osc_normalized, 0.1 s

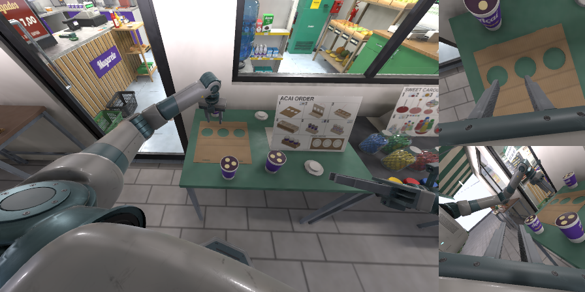R 447 -230 270, -2 100 -9, 68 -5 -73, 28. L 715 284 124, 24 5 -97, 17 -98 -1, 58. Base. Head 21 50. Camera 127 26 674, 59 23 -77, 36 -93 0

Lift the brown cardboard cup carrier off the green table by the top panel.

[0.013, 0.021, -0.069, 0.081, 0.032, -0.080, 0.56, 0.018, 0.009, -0.069, -0.014, 0.033, 0.052, 0.10, 0.000, 0.000, 0.000, 0.000, 0.000]
